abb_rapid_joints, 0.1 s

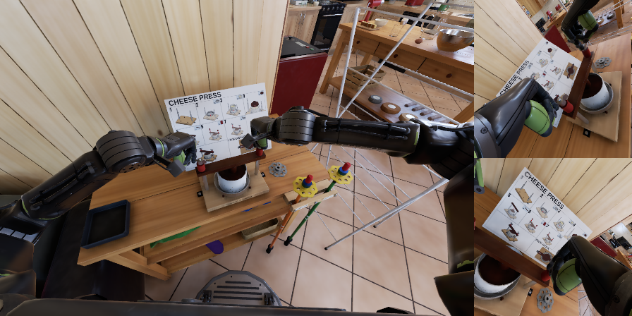R joints 90 37 -93 115 44 -64 68, 511 -47 206, 19 6 -98, 90 38 20, 0, tips 21 44 80, 18 43 123, 6 43 75, -10 40 66, -22 39 59. L joints 41 53 -39 135 43 -76 39, 436 153 202, 19 -9 -98, -89 39 -22, 0, tips 21 -44 81, 17 -48 124, 6 -44 75, -10 -40 66, -22 -39 60. Torso joints 438. Base. Head 2 49. Camera 99 3 604, 66 2 -75, 3 -100 0
T_ROB_R: MoveAbsJ [89.6,37.1,-93.2,115.4,43.6,-63.5,67.6], vmax, fine, tool0;
T_ROB_R: g_MoveTo 0.0;
T_ROB_R: Set_thumb [21.4,43.6,80.4];
T_ROB_R: Set_index [18.0,43.2,122.6];
T_ROB_R: Set_middle [6.2,43.5,74.8];
T_ROB_R: Set_ring [-9.9,40.3,66.2];
T_ROB_R: Set_little [-21.8,39.1,59.5];
T_ROB_L: MoveAbsJ [41.1,52.5,-39.2,135.0,43.5,-76.2,39.4], vmax, fine, tool0;
T_ROB_L: g_MoveTo 0.0;
T_ROB_L: Set_thumb [21.3,-44.5,80.6];
T_ROB_L: Set_index [17.3,-47.5,124.0];
T_ROB_L: Set_middle [6.2,-43.8,74.5];
T_ROB_L: Set_ring [-10.0,-40.3,66.5];
T_ROB_L: Set_little [-22.5,-38.6,60.0];
Set_torso [437.5];
Set_base [0.0,0.0,0.0];
Set_head [1.9,48.8];

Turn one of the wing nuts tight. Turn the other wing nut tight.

T_ROB_R: MoveAbsJ [89.3,37.0,-92.9,112.0,44.6,-61.3,65.1], vmax, fine, tool0;
T_ROB_R: Set_thumb [21.5,43.9,80.6];
T_ROB_R: Set_index [17.7,46.6,124.4];
T_ROB_R: Set_middle [6.1,43.5,74.7];
T_ROB_R: Set_ring [-9.7,40.4,67.0];
T_ROB_R: Set_little [-22.0,38.6,59.5];
T_ROB_L: MoveAbsJ [42.9,49.8,-40.2,131.4,43.0,-76.3,37.9], vmax, fine, tool0;
T_ROB_L: g_MoveTo 0.1;
T_ROB_L: Set_thumb [21.5,-44.5,81.0];
T_ROB_L: Set_index [16.6,-48.3,124.6];
T_ROB_L: Set_middle [6.2,-43.7,74.5];
T_ROB_L: Set_ring [-10.1,-40.3,66.5];
T_ROB_L: Set_little [-22.5,-38.9,60.7];
Set_head [1.8,48.8];
